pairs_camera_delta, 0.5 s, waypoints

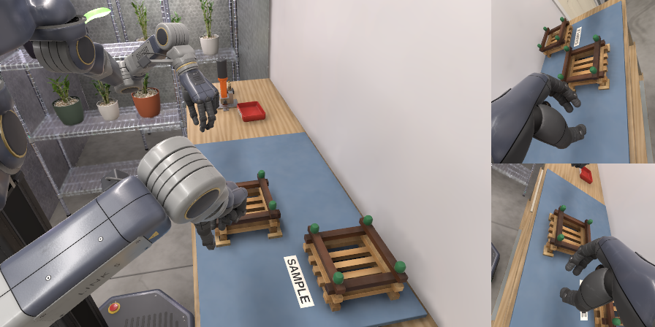R -54 118 524, 3 81 58, 17 -58 80, 27, tips 15 26 125, 24 67 125, 7 68 125, -10 40 66, -22 39 60. L -124 -111 846, 2 81 58, -65 -43 63, 27, tips 15 -26 125, 24 -68 125, 6 -67 126, -10 -40 66, -21 -39 60. Base. Camera 586, -3 -81 -58

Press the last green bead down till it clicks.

done
